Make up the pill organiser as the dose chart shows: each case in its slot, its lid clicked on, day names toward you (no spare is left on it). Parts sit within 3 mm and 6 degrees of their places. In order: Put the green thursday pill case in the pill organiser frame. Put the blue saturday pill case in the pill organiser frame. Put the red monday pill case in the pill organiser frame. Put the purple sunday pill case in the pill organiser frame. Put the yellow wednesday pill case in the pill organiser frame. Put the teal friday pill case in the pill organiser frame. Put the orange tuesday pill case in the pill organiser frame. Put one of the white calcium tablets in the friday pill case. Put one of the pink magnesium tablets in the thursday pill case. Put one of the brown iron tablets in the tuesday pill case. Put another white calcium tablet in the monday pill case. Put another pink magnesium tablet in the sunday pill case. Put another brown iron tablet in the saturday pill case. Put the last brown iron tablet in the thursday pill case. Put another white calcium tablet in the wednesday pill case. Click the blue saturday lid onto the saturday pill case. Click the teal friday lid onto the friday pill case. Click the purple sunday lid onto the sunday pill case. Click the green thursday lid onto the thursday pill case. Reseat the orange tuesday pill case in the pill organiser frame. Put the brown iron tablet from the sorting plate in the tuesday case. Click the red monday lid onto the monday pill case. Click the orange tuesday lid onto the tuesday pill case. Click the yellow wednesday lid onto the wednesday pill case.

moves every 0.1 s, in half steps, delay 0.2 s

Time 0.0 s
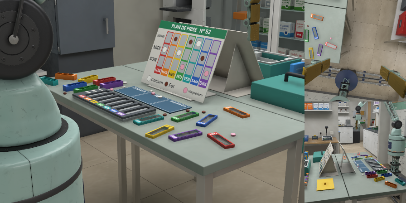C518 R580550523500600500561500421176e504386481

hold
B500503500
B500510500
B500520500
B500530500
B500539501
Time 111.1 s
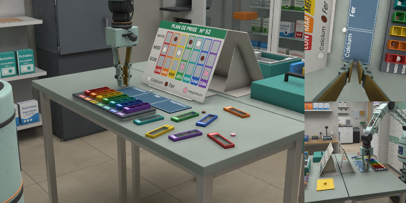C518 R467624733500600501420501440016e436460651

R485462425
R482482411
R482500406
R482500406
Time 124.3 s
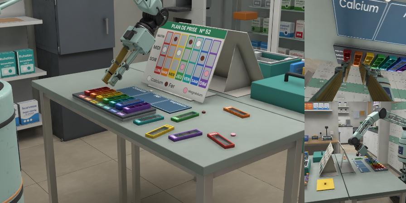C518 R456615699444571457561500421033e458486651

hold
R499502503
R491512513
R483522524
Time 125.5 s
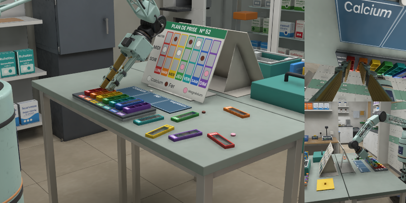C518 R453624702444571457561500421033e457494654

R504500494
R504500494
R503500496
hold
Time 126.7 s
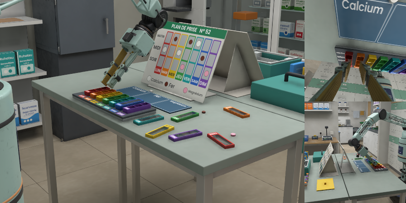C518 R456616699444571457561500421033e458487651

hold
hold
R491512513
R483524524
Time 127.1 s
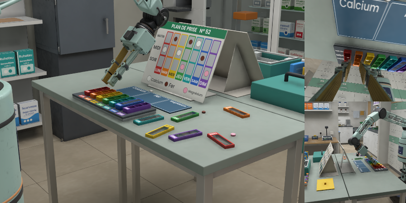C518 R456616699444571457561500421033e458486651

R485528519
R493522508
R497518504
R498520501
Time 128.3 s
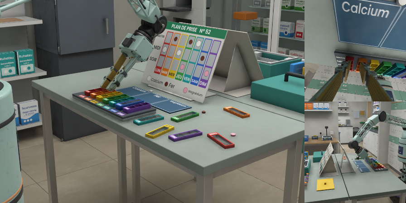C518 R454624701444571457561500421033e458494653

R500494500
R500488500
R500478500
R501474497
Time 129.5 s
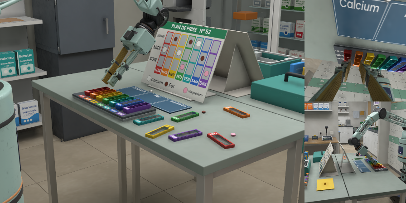C518 R456616699444571457561500421033e458486651

R488522521
R489526519
R494522510
R496520502
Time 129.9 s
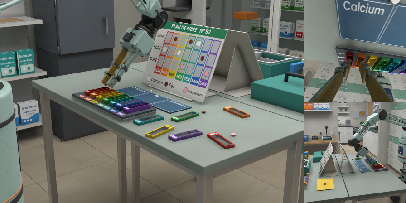C518 R454620702444571457561500421033e457491653

R498520501
R498514501
R500506500
R501502497
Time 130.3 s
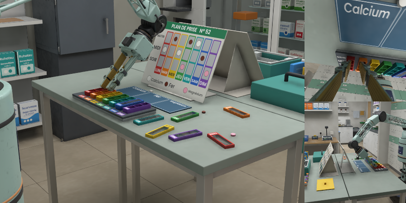C518 R454623703444571457561500421033e457495654

R502502495
R501502493
R501500493
hold
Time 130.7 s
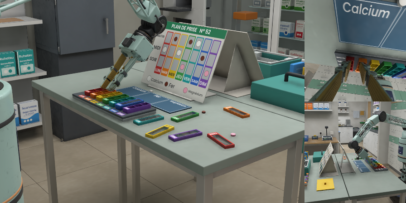C518 R454624702444571457561500421033e458494654

hold
R500494500
R500488500
R500480500
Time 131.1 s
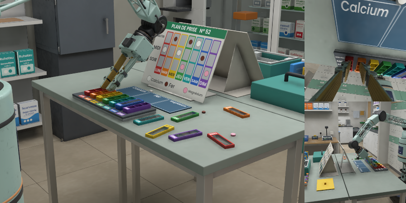C518 R454623701444571457561500421033e458493653

R502474499
R509470491
R514472484
R512482487
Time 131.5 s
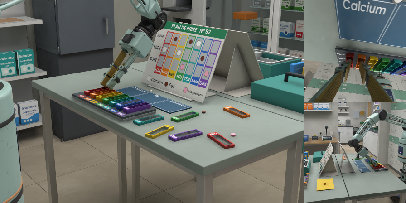C518 R455618700444571457561500421033e458488652

hold
hold
hold
R493512513
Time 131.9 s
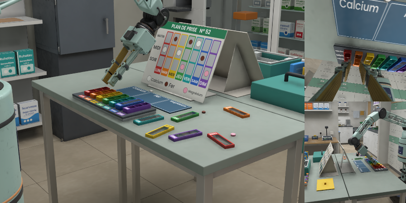C518 R456616699444571457561500421033e458486651

R487524522
R487528518
R493522508
R497518504
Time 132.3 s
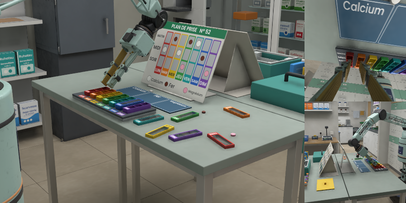C518 R454620702444571457561500421033e457491653

R498520501
R499514498
R500506500
R501502497
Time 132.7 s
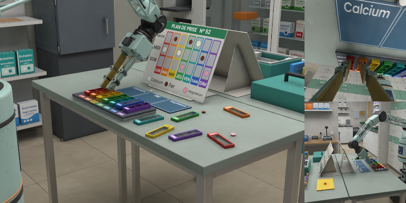C518 R454623702444571457561500421033e457494654

R502502495
R501502493
R501500493
hold
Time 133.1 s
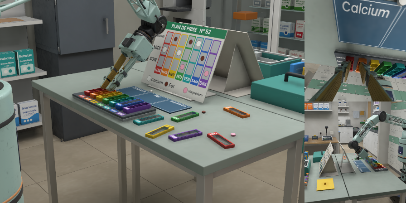C518 R454624701444571457561500421033e458493654

hold
R500496500
R500488500
R500478500
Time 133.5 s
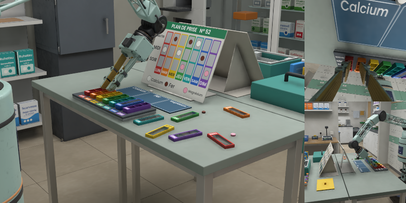C518 R454623701444571457561500421033e458493653

R501474497
R509472491
R515472486
R513480489
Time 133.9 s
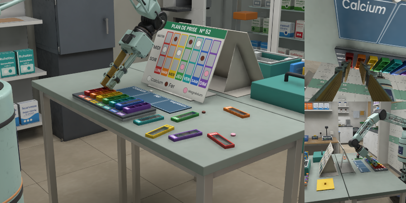C518 R455618700444571457561500421033e458488652

hold
hold
R492512511
R483524520
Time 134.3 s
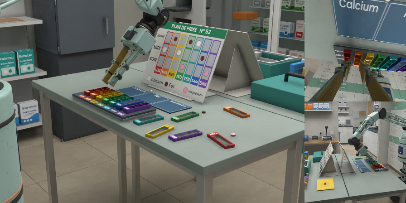C518 R456616699444571457561500421033e459486651

R485528519
R493522508
R499518503
R498520501
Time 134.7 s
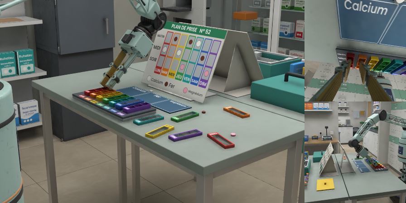C518 R454620702444571456561500421033e457492653

R498516501
R500508500
R501502497
R504500494
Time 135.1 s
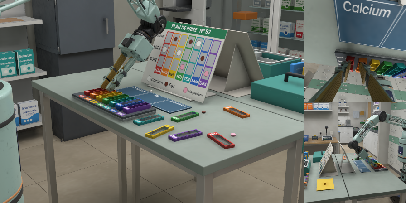C518 R453624702444571457561500421033e457494654

R505500493
R504500494
hold
R501500497
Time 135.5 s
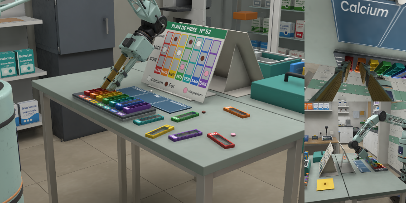C518 R454624701444571457561500421033e458493653

R499496498
R499488498
R500478500
R502474499
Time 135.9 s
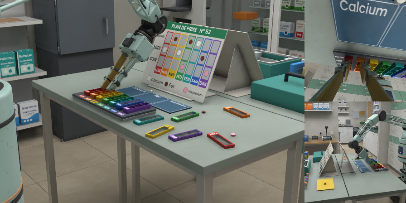C518 R454623701444571457561500421033e458492653

R507472492
R513472485
R512480487
R504494496
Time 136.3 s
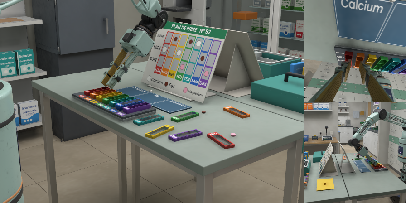C518 R456617699444571457561500421033e458486651

hold
hold
R495512507
R487524515
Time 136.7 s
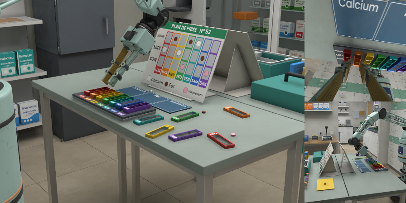C518 R456616698444571457561500421033e459486651

R488528513
R495522507500498500500
R497518504
R498518501
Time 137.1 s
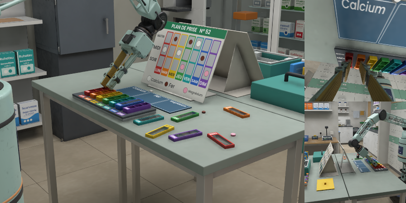C518 R454621701444571456562500421033e457491653

R500514500
R500508500
R500504504
R499502507
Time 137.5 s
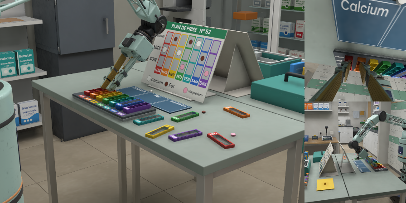C518 R454624701444571456562500421033e458494654

R497502508
R497500508
hold
hold
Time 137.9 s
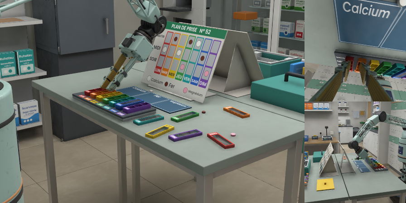C518 R454624702444571456562500421034e457495654

R501496502
R501488502
R500478500
R501472497
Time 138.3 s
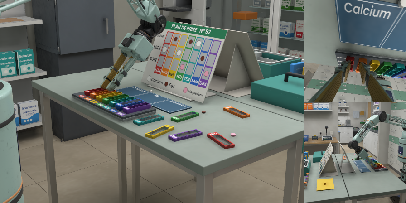C518 R454623703444571456562500421033e457494654

R508470485
R516474474
R514482479
hold
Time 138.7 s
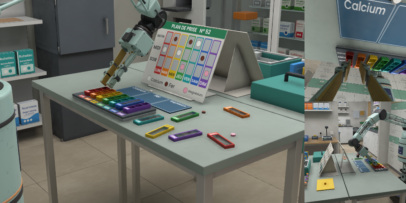C518 R455617700445571457562500421033e458487652

hold
hold
R496512509496500504500
R490524516493500508500
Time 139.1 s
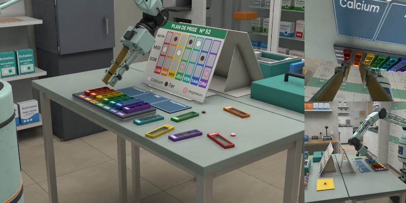C518 R456616699444571457562500421033e458486651

R491530513490500512500
R494524505492500511500
R497522504
R498520501
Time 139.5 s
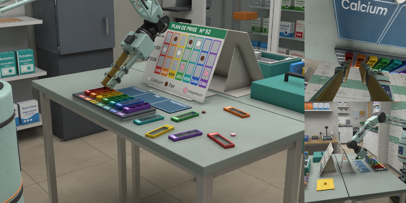C518 R455621701441565453562499421033e459501654

R499514498
R500510500
hold
hold
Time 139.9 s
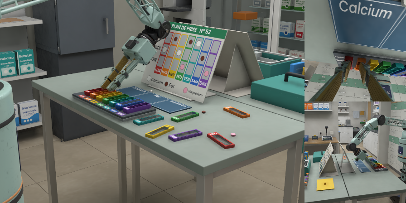C518 R454624701440564452562500421033e460504655

hold
R499502503504500496500
R497502504510500488500
R496502504511500486500
R496500506511500486500
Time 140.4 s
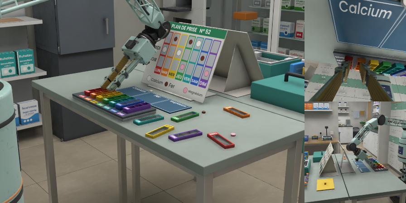C518 R454624701441566454561500421034e459499654

R496500506511500486500
R496500506510498488500
R498500505505498493500
hold
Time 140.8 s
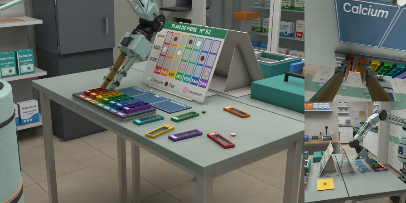C518 R454624702448575460561500421033e455487653

R501496502
R501488502
R500478500497500504500
R501472497495500507500
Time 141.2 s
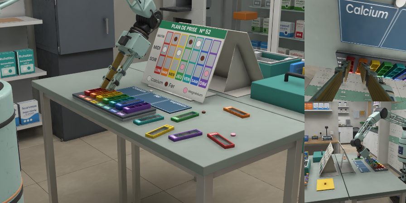C518 R453623703450577461561500421033e454485653

R511472486492500511500
R519472475492500511500
R515484481495500507500
R505494493
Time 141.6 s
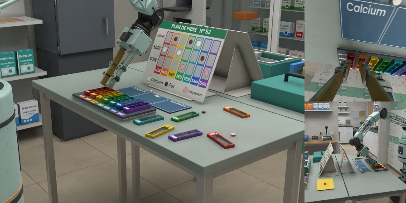C518 R455617701446573458561500421033e457486651

hold
hold
R500500500498500501500
hold
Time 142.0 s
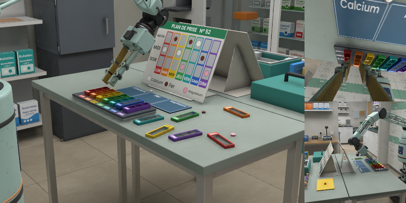C518 R456616699445571457561500421033e458486651

R508504489497500504500
R522510471494500505500
R527516464493500508500
R518518473492500511500
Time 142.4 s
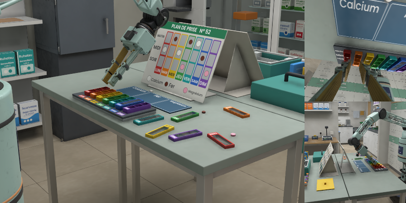C518 R457616698444570456562500421033e460489651

R509518487493500508500
R504522496
R499518498
R498518501
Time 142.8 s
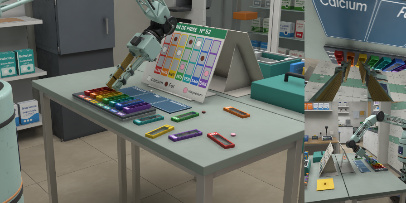C518 R461620693440564453561499421033e464496650

R500516500
R500510500
R500504500
R500504500
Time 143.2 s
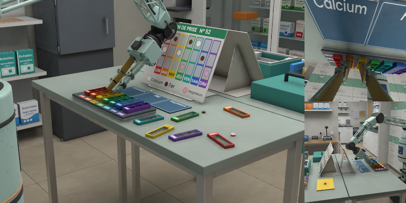C518 R461624693440564452561499421033e465499651

R500504500503500496500
R499502503507500492500
R497502504509500487500
R497502504511500486500
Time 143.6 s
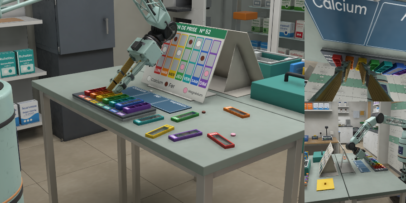C518 R461624693440565453561500421033e464496651

R497502504511500486500
R497502504511500486500
R497502504507500487500
hold
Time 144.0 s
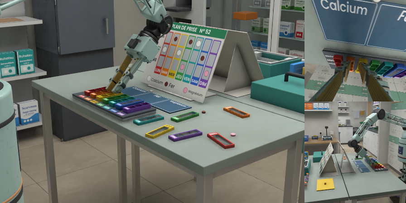C518 R461624693447574459561500421033e461484649

R499498503
R499492503
R498484501499498503500
R500474500496498506500
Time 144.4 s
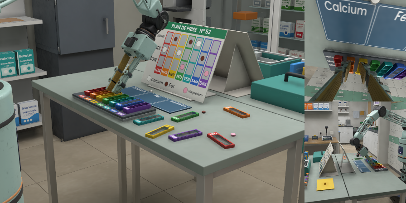C518 R460623694450577461561499421033e459481649

R497472504493500508500
R492472511492500511500
R490478512492500511500
hold
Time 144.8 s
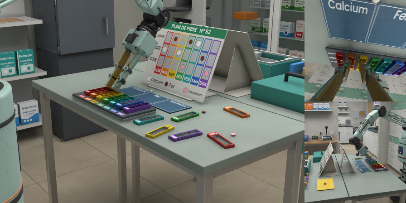C518 R460618694447574458561500421033e460482649

hold
hold
hold
R487510469497500508500
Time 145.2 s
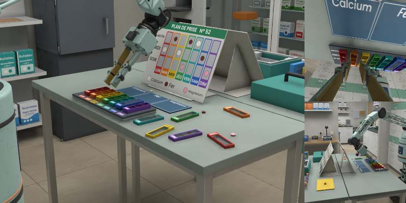C518 R459616695445571456562500421033e460485650

R476520443493500513500
R481526453
R495522485
R499520498
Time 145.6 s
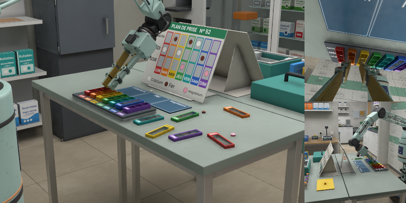C518 R456619688441567454562501421033e462485649

R500522500
R500516500
R500508500
R500504500506500495500
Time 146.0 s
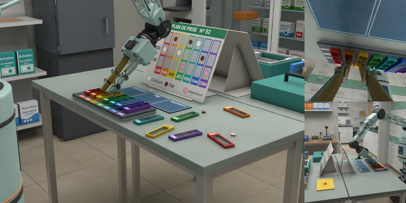C518 R455623687441566454562500421033e462489650

R500504500510500488500
R500504500511500486500
R499504503512500487500
R501504502507500492500
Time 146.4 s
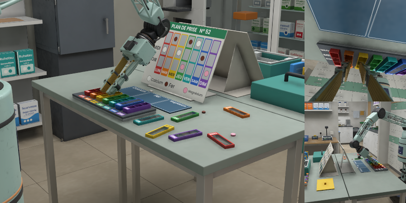C518 R455623687444571457561500421033e460481648

R501502502
R501498502
R500492500
R499480498499500503500
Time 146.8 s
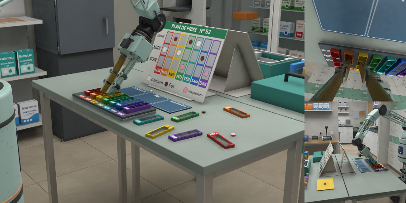C518 R456623687448575460561500421033e459477647

R499472498496500506500
R507470492495500507500
R513474482492500506500
R511482486
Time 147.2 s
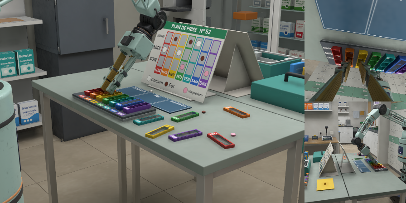C518 R456619687446573459561501421033e460476647

hold
hold
hold
R518502505496498506525
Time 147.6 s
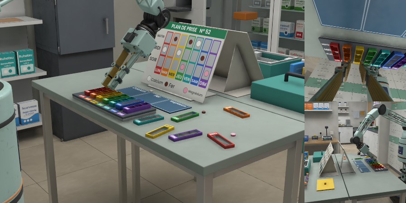C518 R457616685444571457561500421033e461476646

R534504510496500509500
R530514521494500510500
R513518527494500510500
R502524521
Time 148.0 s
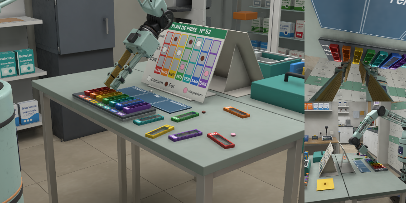C518 R462616687442568455561500421042e465485647

R501522506
R497516499
R500518500
R500516500
